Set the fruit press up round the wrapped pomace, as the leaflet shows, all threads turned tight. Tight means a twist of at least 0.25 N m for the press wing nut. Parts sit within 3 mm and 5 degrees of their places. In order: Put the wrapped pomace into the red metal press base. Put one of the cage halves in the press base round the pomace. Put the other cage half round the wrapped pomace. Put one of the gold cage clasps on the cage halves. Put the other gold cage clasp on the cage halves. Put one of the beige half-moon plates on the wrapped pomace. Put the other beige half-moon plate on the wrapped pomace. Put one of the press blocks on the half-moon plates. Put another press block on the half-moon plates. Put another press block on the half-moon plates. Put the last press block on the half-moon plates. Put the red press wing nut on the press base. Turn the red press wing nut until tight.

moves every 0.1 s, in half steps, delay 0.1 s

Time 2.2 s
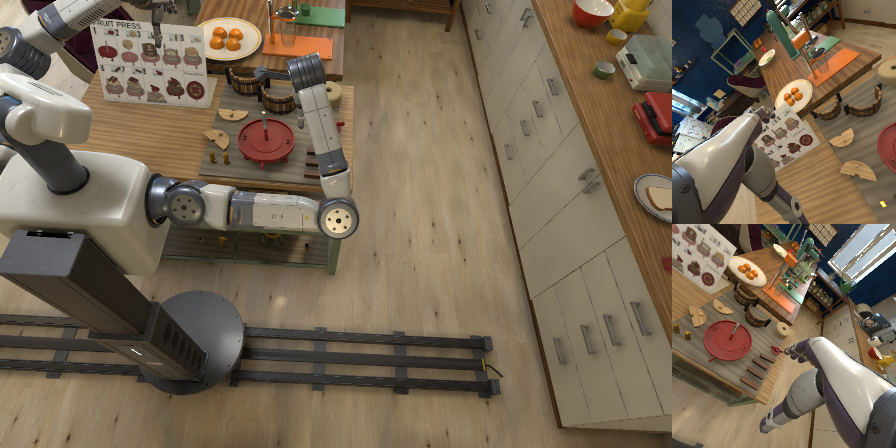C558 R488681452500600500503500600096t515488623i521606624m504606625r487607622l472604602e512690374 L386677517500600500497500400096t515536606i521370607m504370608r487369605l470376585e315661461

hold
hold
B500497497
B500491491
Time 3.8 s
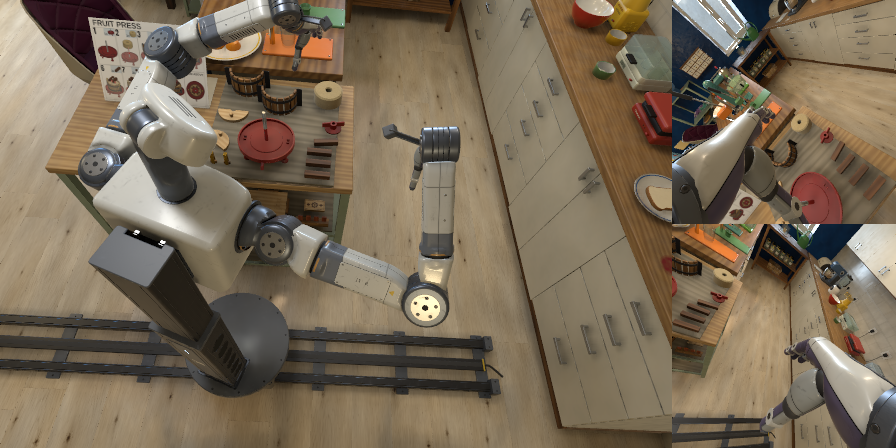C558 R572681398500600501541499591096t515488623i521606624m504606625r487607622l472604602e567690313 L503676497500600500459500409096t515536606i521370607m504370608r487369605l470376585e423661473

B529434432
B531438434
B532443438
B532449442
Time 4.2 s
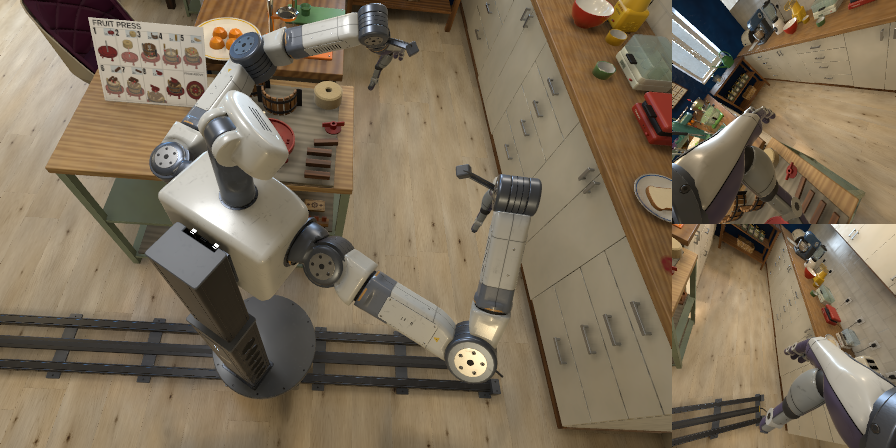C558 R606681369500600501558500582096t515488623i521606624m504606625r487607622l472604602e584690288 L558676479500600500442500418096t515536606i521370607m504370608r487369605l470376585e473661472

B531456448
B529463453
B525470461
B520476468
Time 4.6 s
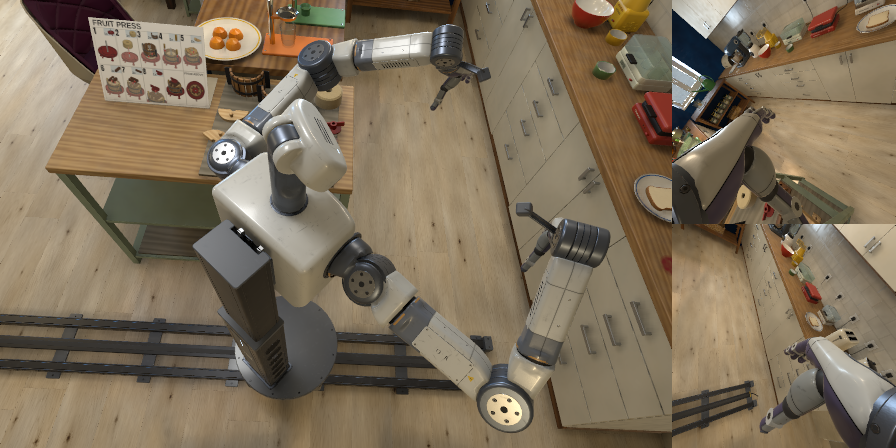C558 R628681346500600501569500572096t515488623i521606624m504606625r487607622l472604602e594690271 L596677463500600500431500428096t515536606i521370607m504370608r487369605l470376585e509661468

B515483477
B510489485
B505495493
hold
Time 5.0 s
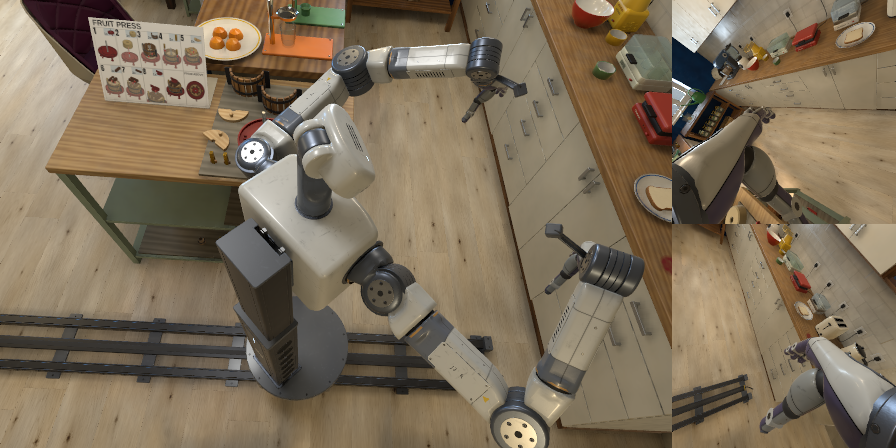C558 R636681336500600501573500568096t515488623i521606624m504606625r487607622l472604602e596690265 L611677455500600500427500432096t515536606i521370607m504370608r487369605l470376585e521661467

hold
hold
hold
hold
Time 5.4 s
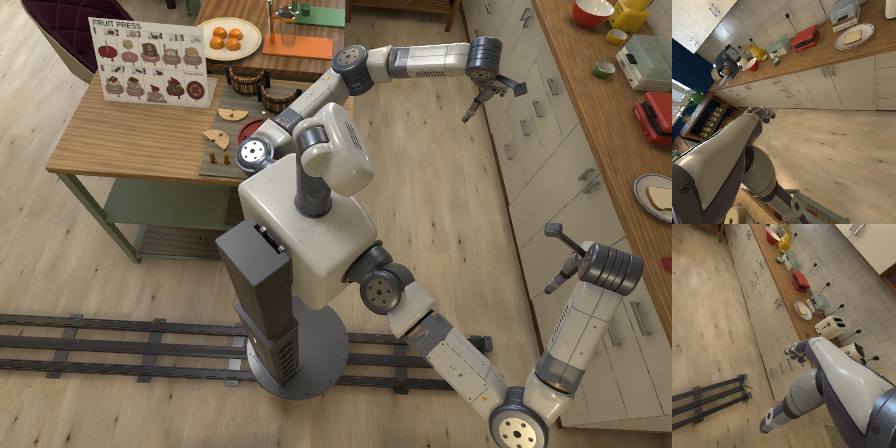C558 R634681337500600500573500568096t515488623i521606624m504606625r487607622l472604602e596690265 L610676455500600500427500432096t515536606i521370607m504370608r487369605l470376585e521661467

hold
hold
hold
hold
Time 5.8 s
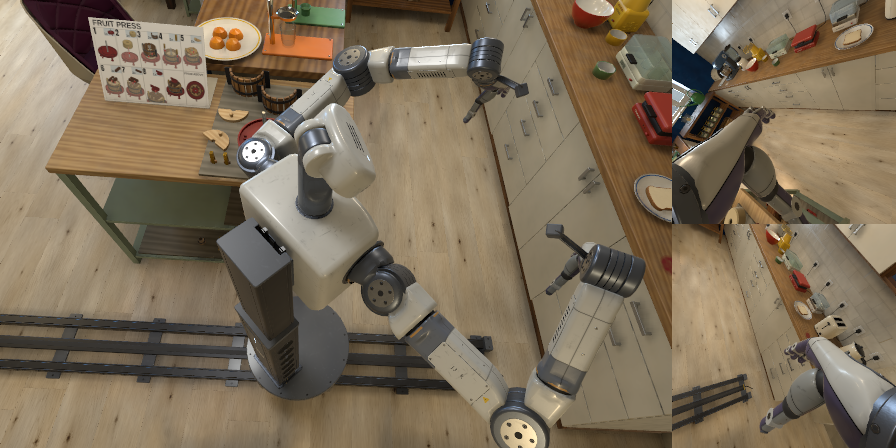C558 R635681337500600500573500568096t515488623i521606624m504606625r487607622l472604602e596690265 L611676455500600500427500432096t515536606i521370607m504370608r487369605l470376585e521661467

hold
L494500509500496500500i500501501r500501501l500499499
L486502525499492498500t500500501m500501501
L470502551497482495500
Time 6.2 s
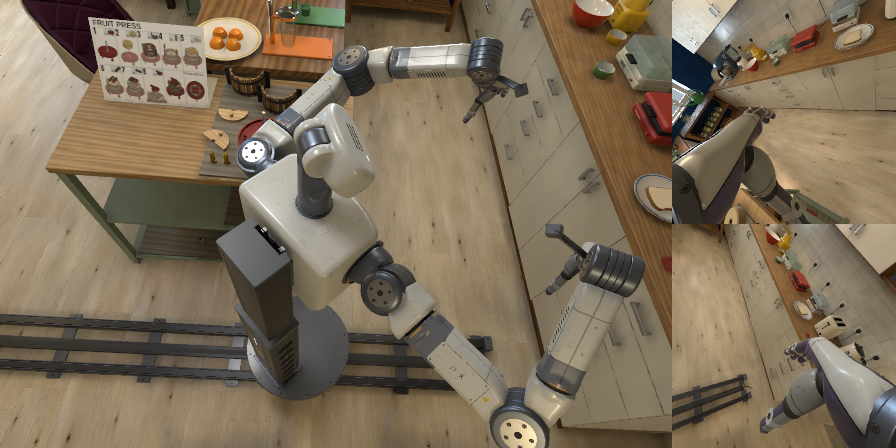C558 R635681337500600500573500568096t515488623i521606624m504606625r487607622l472604602e596690265 L610676456500600500427500432096t515536606i521370607m504370608r487369605l470376585e521661467

L454504574494474495500
L441508593493466493500
L433512603494462492500e435516558
L430520606494462492500e431518556
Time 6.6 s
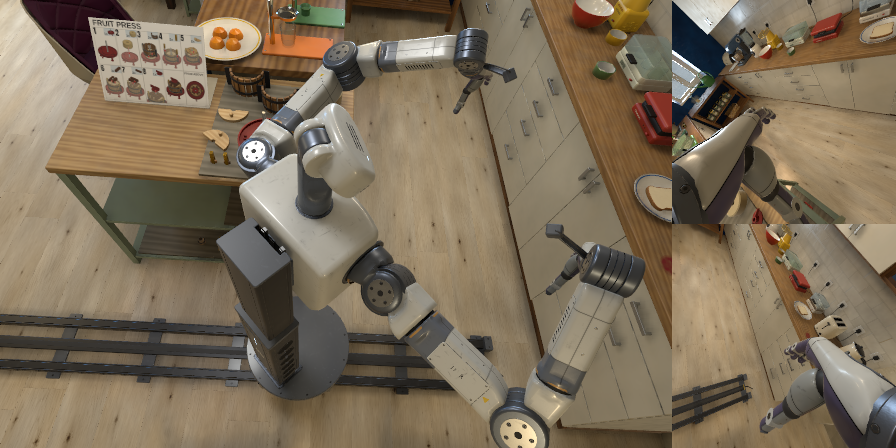C558 R635681337500600500573500568096t515488623i521606624m504606625r487607622l472604602e596690265 L602677468504600497439500421096t515536608i521371608m504371609r487370605l470376584e513664475

L430524606494462492500e431522551
L429530604496460491500e430528547
L428532602498460490500e428528543
L426538601499460491500
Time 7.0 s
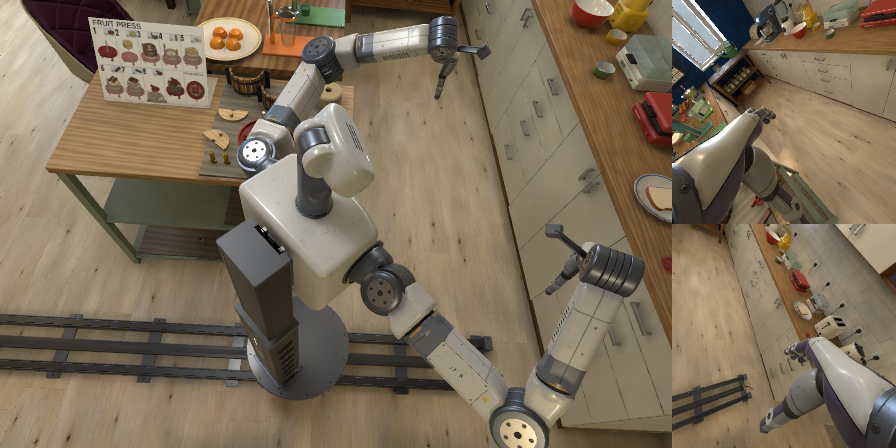C558 R635681337500600500573500568096t515488623i521606624m504606625r487607622l472604602e596690265 L586683491513599496466501406096t515536608i521371608m504371609r487370605l470376584e495670487

L428540599499460491500
L429546597499460491500
L429548594498460490500
L429552594499460488500e436532520
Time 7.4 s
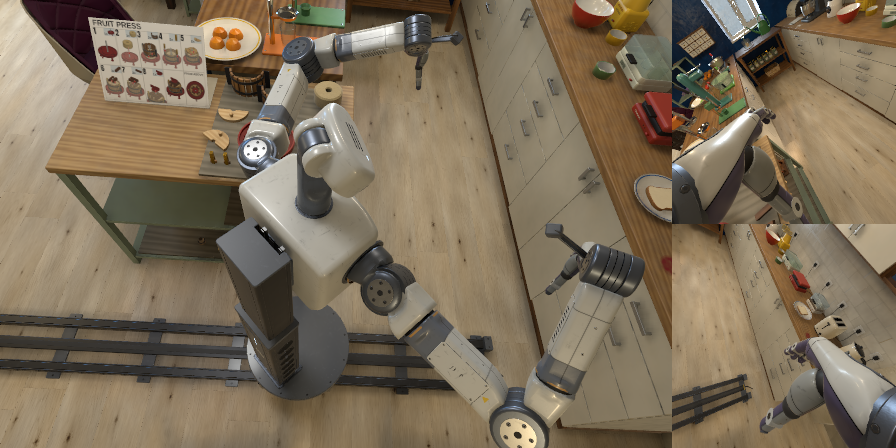C558 R635681337500600500573500568096t515488623i521606624m504606625r487607622l472604602e596690265 L572691511520598499493501400096t515536608i521371608m504371609r487370605l470376584e481677493

L430552591500460490500e440528515
L427556591503458490500e440532513
L429558587503460490500e445532509
L429564587505458489500e449530507
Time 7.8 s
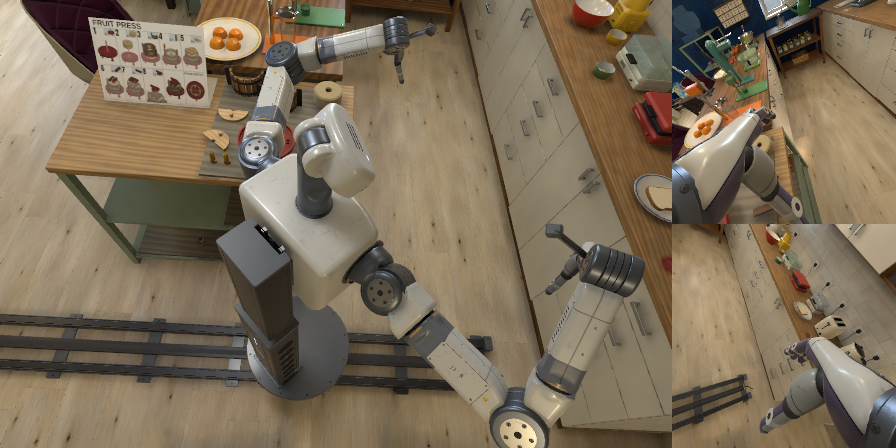C558 R635681337500600500573500568096t515488623i521606624m504606625r487607622l472604602e596690265 L557701529527596507521501402096t515536608i521371608m504371609r487370605l470376584e469683496

L431564586505458489500
L433566582505458489500
L432570580505458489500
L432576577506456491500
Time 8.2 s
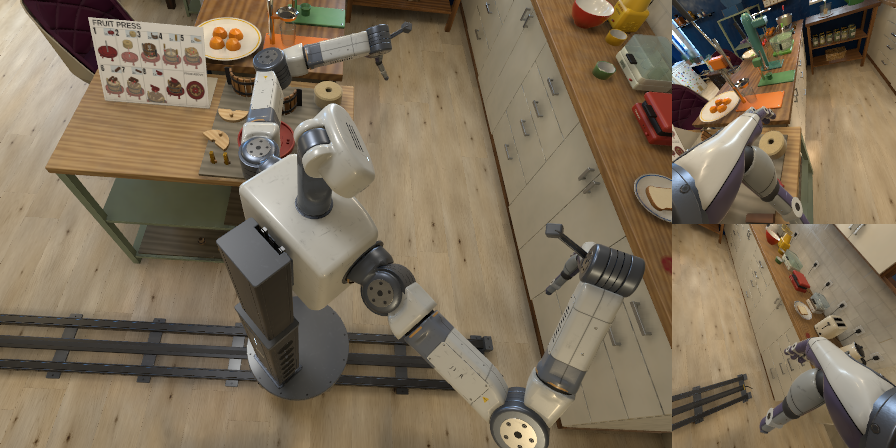C558 R635681337500600500573500568096t515488623i521606624m504606625r487607622l472604602e596690265 L545713544530594516545501411096t515536608i521371608m504371609r487370605l470376584e463688496

L432578577509456491500
L434582573509456491500e487524499
L436584569509456491500
L437586564510454493500
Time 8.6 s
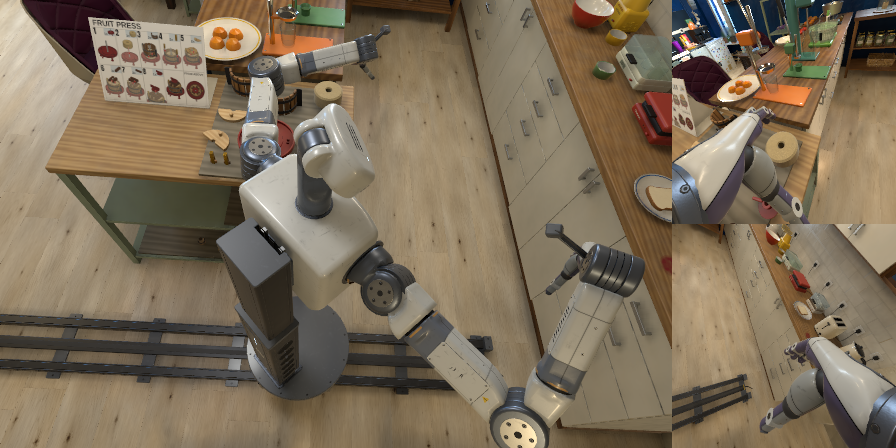C558 R635681337500600500573500568096t515488623i521606624m504606625r487607622l472604602e596690265 L530730562529591531572501431096t515536608i521371608m504371609r487370605l470376584e458696496

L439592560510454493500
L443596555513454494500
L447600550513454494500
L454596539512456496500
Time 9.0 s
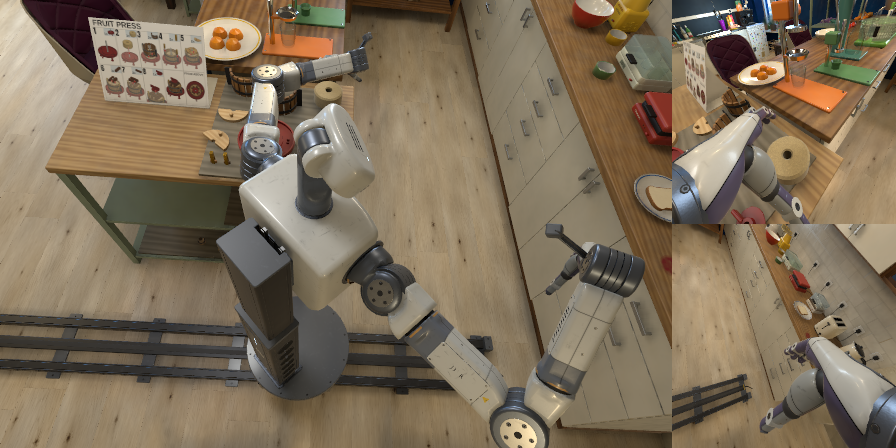C558 R635681337500600500573500568096t515488623i521606624m504606625r487607622l472604602e596690265 L517748574521586546590501456096t515536608i521371608m504371609r487370605l470376584e462704495

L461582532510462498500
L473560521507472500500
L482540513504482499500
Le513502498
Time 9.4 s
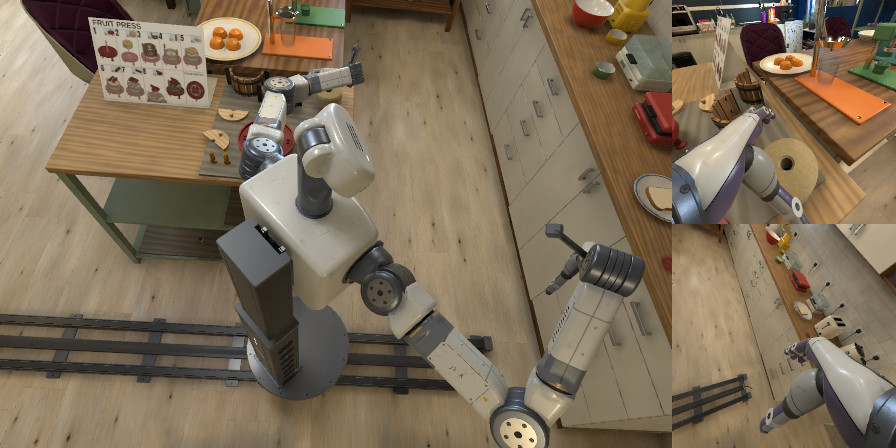C558 R635681337500600500573500568096t515488623i521606624m504606625r487607622l472604602e596690265 L510763580510583555598502479096t515536608i521371608m504371609r487370605l470376584e470711493

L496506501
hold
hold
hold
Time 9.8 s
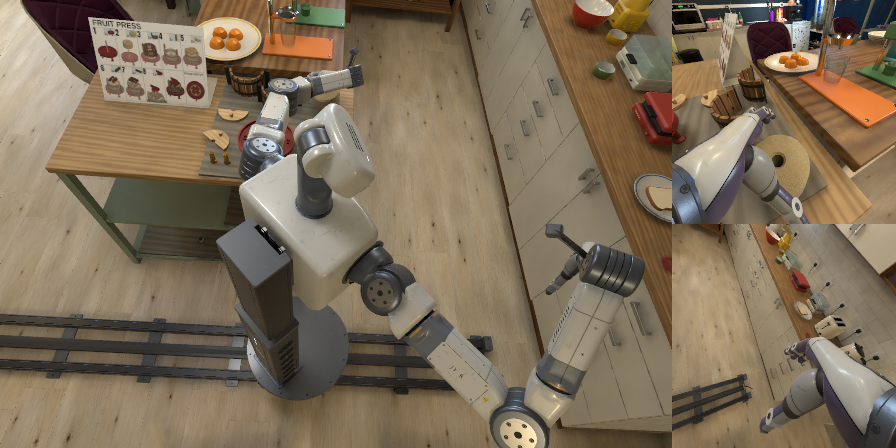C558 R635681337500600500573500568096t515488623i521606624m504606625r487607622l472604602e596690265 L509765580509583555598502481096t515536608i521371608m504371609r487370605l470376584e471710493

hold
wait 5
L500490500
L500476500
L498452501
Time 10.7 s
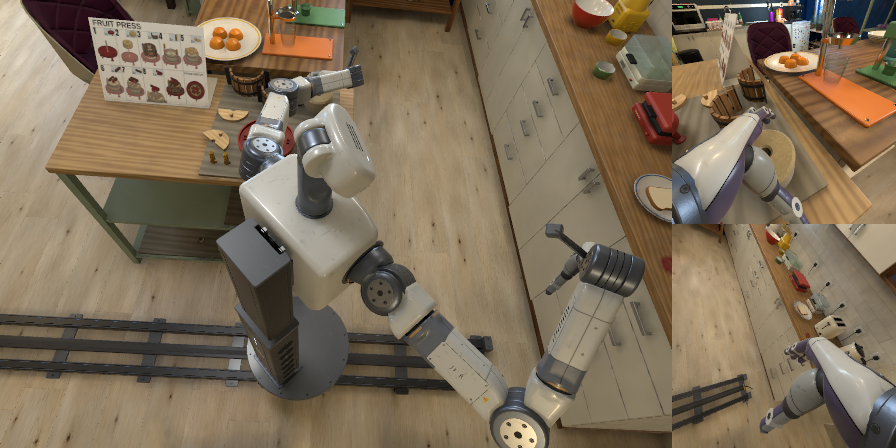C558 R635681337500600500573500568096t515488623i521606624m504606625r487607622l472604602e596690265 L509764580509583555598502481096t515536608i521371608m504371609r487370605l470376584e470710494

L496432501
L490408502
L482396503e470454509
L475398506e470452509
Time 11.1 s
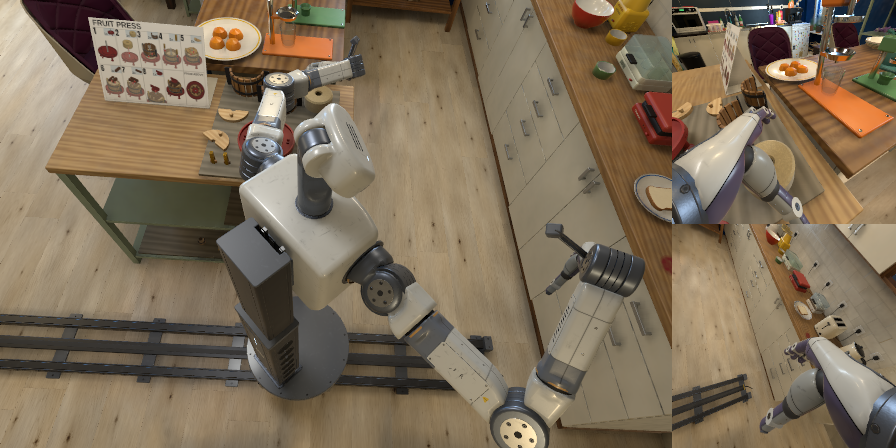C558 R635681337500600500573500568096t515488623i521606624m504606625r487607622l472604602e596690265 L508749580509583555598502481096t515536608i521371608m504371609r487370605l470376584e465703495

L473416507
L477442506
L485464506
L491484504
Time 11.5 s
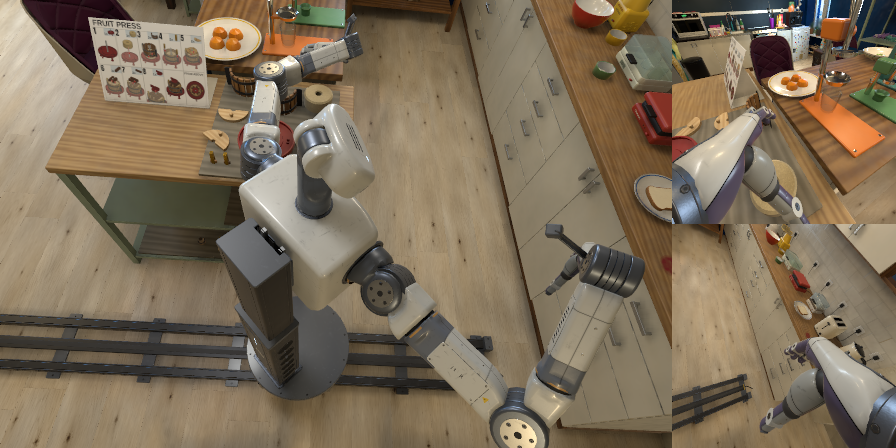C558 R635681337500600500573500568096t515488623i521606624m504606625r487607622l472604602e596690265 L503734581509583555598502481096t515536608i521371608m504371609r487370605l470376584e461697496

hold
hold
hold
B498502498
B491509493
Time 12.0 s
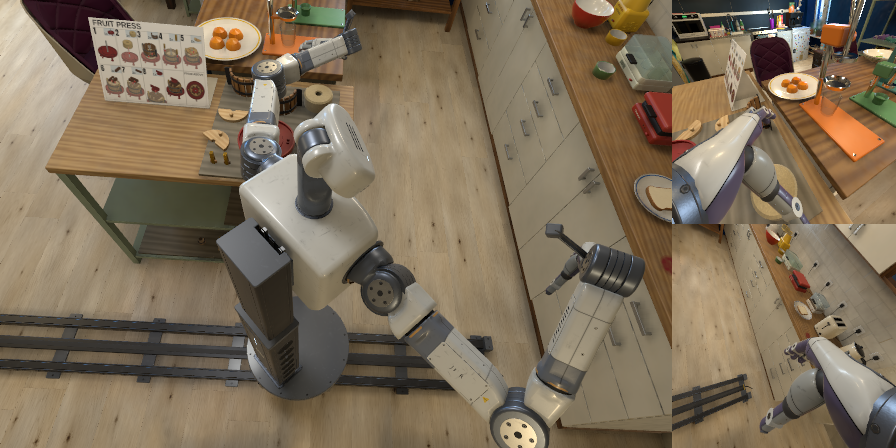C558 R635681337500600500573500568096t515488623i521606624m504606625r487607622l472604602e596690265 L502732582509583555598502481096t515536608i521371608m504371609r487370605l470376584e461697496

B481518485
B471528476
B463535470
B456541465
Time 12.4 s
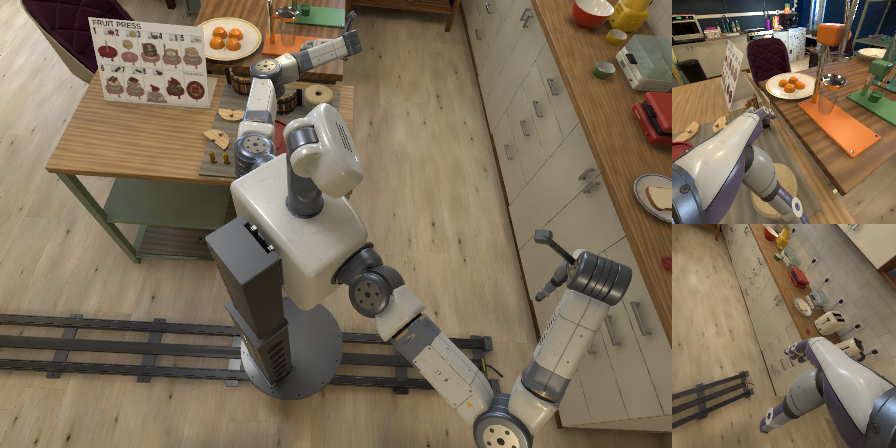C558 R626682332500600500576500565096t515488623i521606624m504606625r487607622l472604602e583690261 L503733581511583555597502477096t515536608i521371608m504371609r487370605l470376584e457697497

B451543462
B449541461
B450538462
B455533467
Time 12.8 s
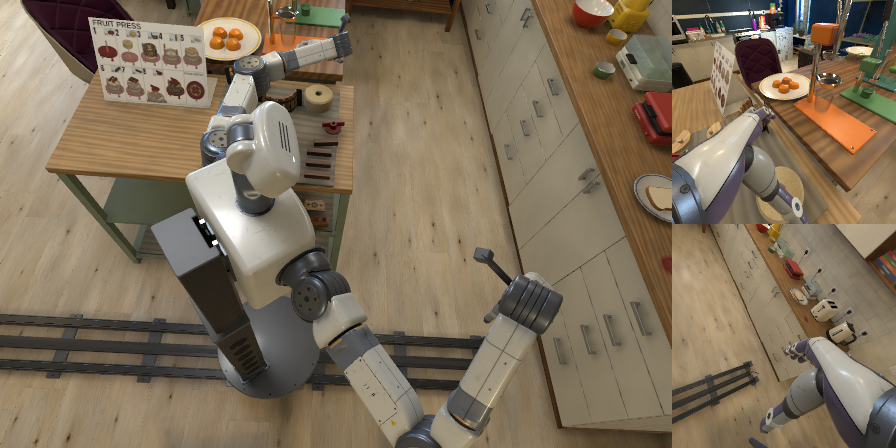C558 R591681315500600500583500556096t515488623i521606624m504606625r487607622l472604602e537690249 L499733578518583553594502466096t515536608i521371608m504371609r487370605l470376584e443697500

B461527472
L504502502 B470520478
B481512486
hold
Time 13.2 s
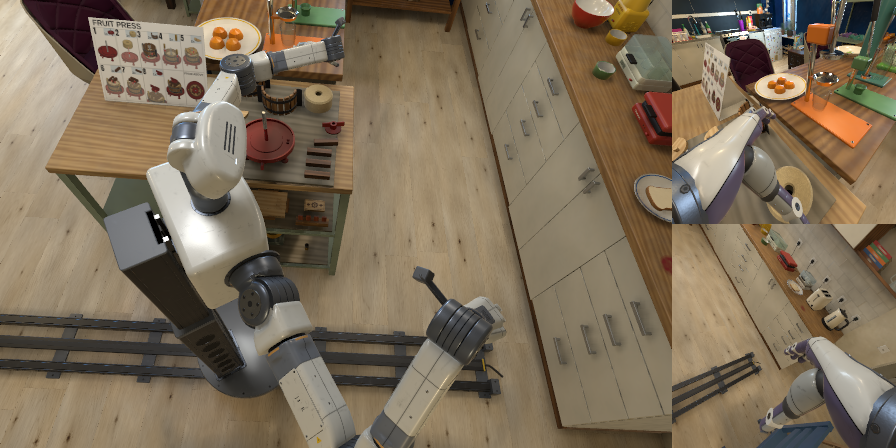C558 R569680306501600500587499550096t515488623i521606624m504606625r487607622l472604602e517690245 L496732574522583552591502459096t515536608i521371608m504371609r487370605l470376584e437697500

hold
hold
hold
hold
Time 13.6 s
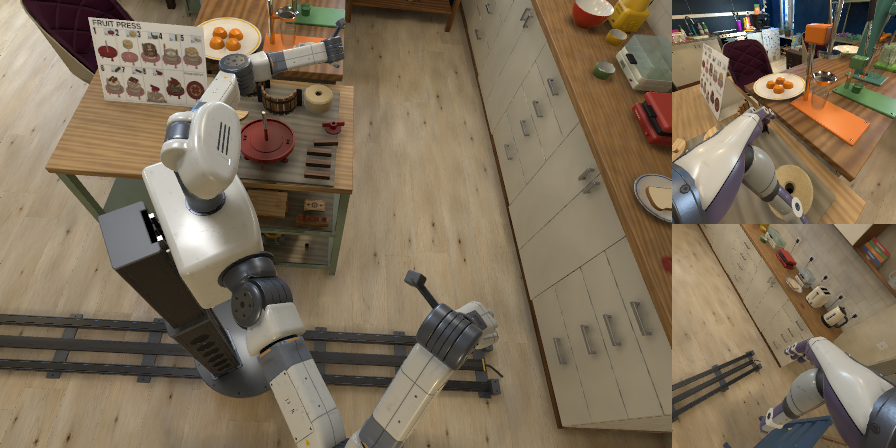C558 R569681304500600500587500549096t515488623i521606624m504606625r487607622l472604602e514690244 L498733574522583551591502458096t515536608i521371608m504371609r487370605l470376584e436697500

hold
hold
hold
hold
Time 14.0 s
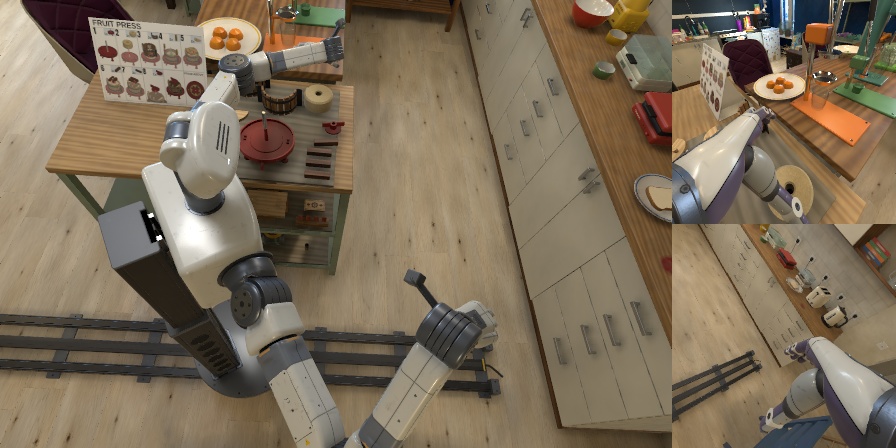C558 R568681304500600500587500549096t515488623i521606624m504606625r487607622l472604602e513690244 L497732574522583551591502458096t515536608i521371608m504371609r487370605l470376584e436697500

L500500500500508500500
L498498501500518500500
L496494501500536500500
L497492502500552500500
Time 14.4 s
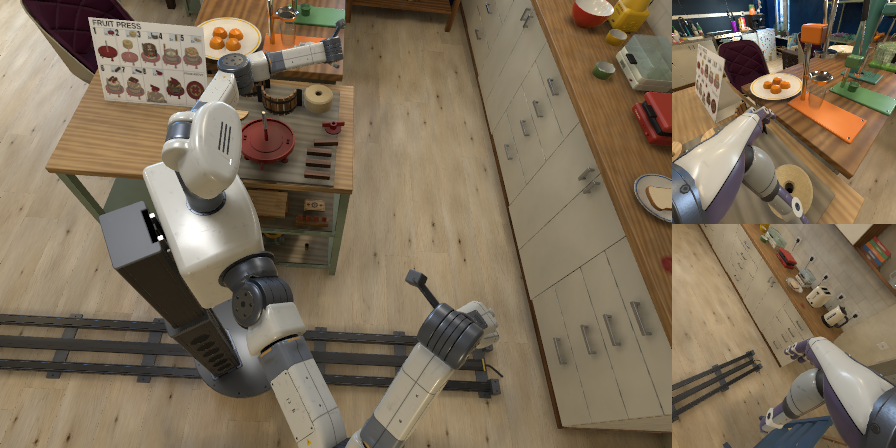C558 R568681304500600500587500549096t515488623i521606624m504606625r487607622l472604602e513690244 L497732574525583550588502453096t515536608i521371608m504371609r487370605l470376584e434697501

L498490504500568500500
L501494504499578498500
L501504504499584498500
L502520503500584500500
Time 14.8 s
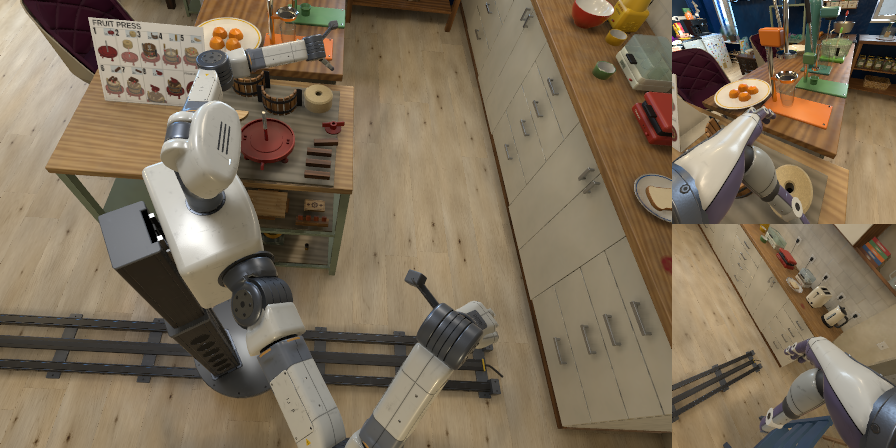C558 R568681304500600500587500549096t515488623i521606624m504606625r487607622l472604602e513690244 L498731574543583535561502421096t515536608i521371608m504371609r487370605l470376584e417696502

L502544503500584500500e438498495
L505566504499580498500e459502494
L503584505499570498500e483510497
L502592506499558498500
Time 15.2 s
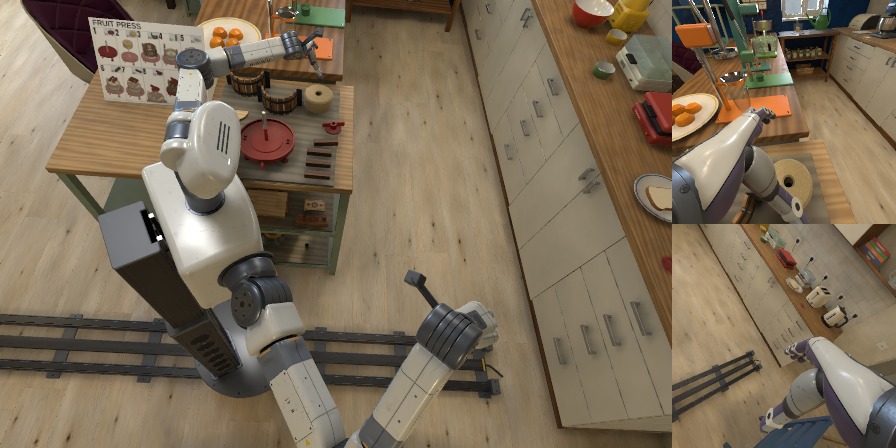C558 R568681304500600500587500549096t515488623i521606624m504606625r487607622l472604602e513690244 L499741573555583503503501400096t515536608i521371608m504371609r487370605l470376584e404697501

L502594506500548497500
L502594506500542497500
L502584506502532499500
L501560504502520499500
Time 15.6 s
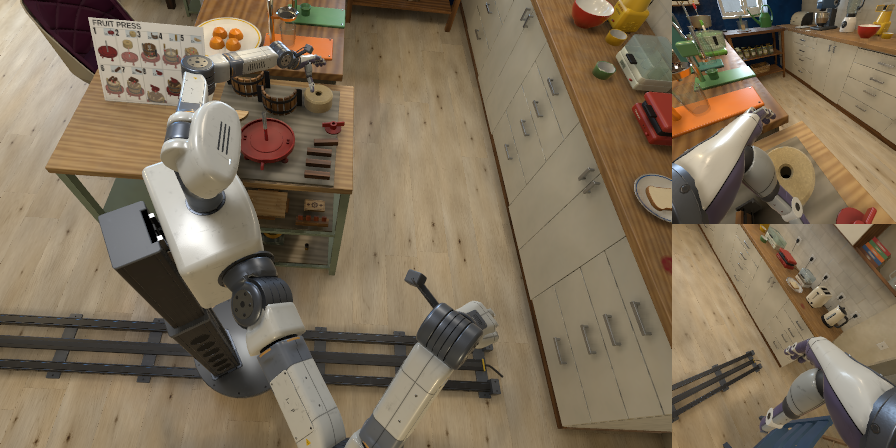C558 R568681304500600500587500549096t515488623i521606624m504606625r487607622l472604602e513690244 L499757573554583486473501404096t515536608i521371608m504371609r487370605l470376584e407702501

L501532502502512499500
L500514500
hold
hold
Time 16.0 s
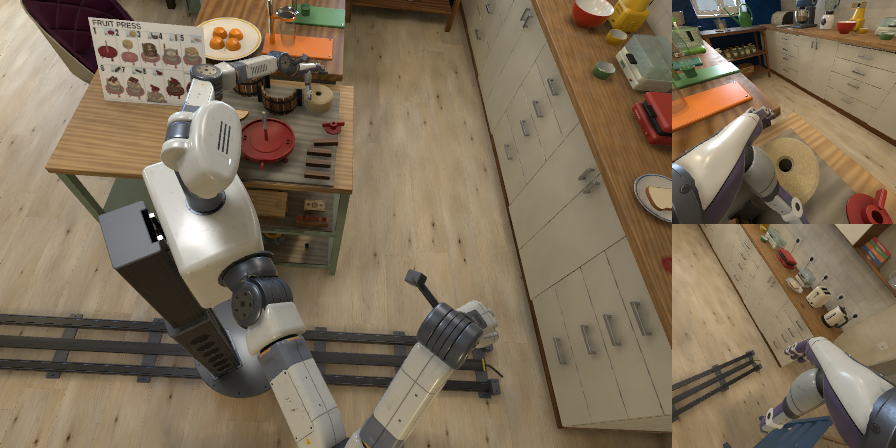C558 R568681304500600500587500549096t515488623i521606624m504606625r487607622l472604602e513690244 L499765574553583481463502407096t515536608i521371608m504371609r487370605l470376584e411708500

hold
L500502500
L500506500
L500514500
L500524500498500501500
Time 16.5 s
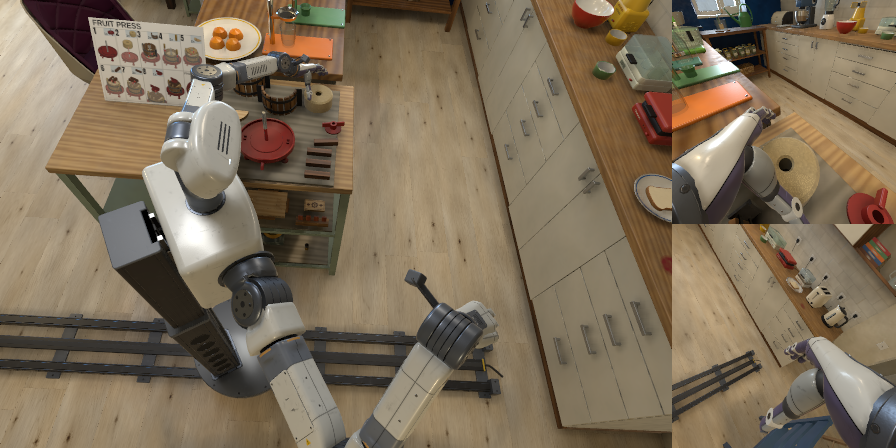C558 R568681305500600500587500549096t515488623i521606624m504606625r487607622l472604602e513690244 L499766574553583481464502407096t515536608i521371608m504371609r487370605l470376584e411708500

L500534500
L500538500
L500538500
L500532500t500496504i500506505m500505505r500505504l501505505
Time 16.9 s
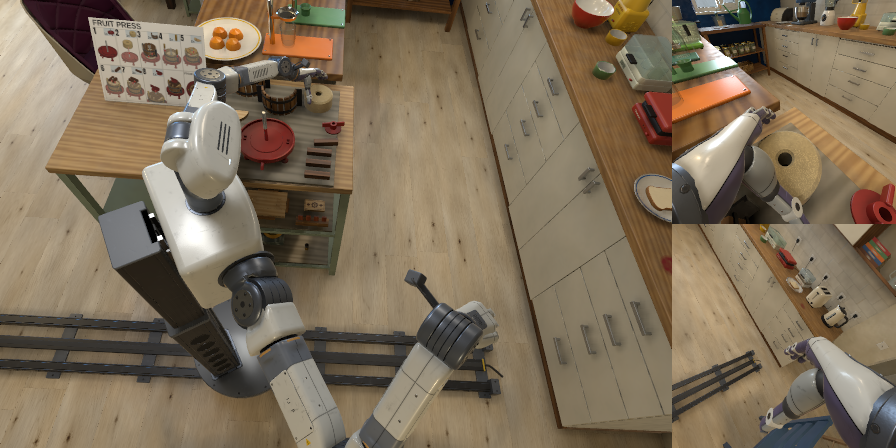C558 R568681305500600500587500549096t515488623i521606624m504606625r487607622l472604602e513690244 L499772574552583480464501407096t515536608i521371608m504371609r487370605l470376584e414712499

L500522500t500495505
L500510500t500495504i500506505m500505504r500505504l501504504
L498504501t500496502i500506504m500506504r500504504
Lt500497502i500506504m500506504r500504504l501500501
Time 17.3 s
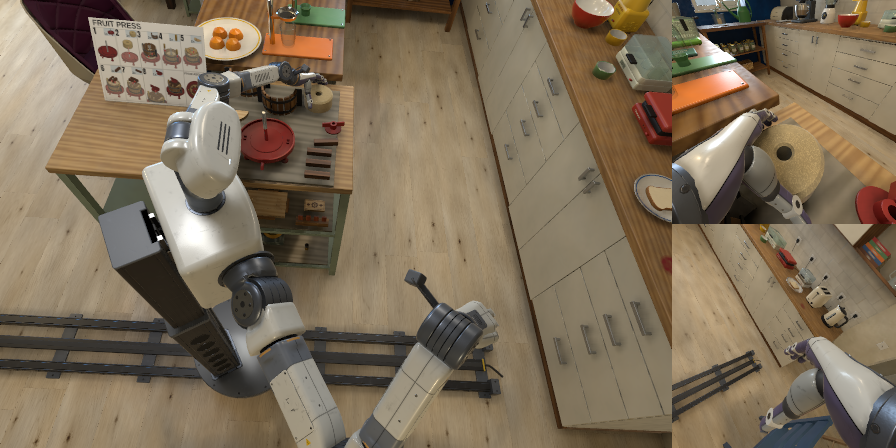C558 R568681304500600500587500549096t515488623i521606624m504606625r487607622l472604602e513690244 L499776574552583480464501407096t515531612i521377613m504376614r487376610l471380589e415714499

Li500506504m500505504r500505504l501501502
Lt500497502m500505504r500506504l501502502
Lt500497501i500504503m500505503r500506504l501504504
Lt500497502i500504503m500506504r500505504l500504504
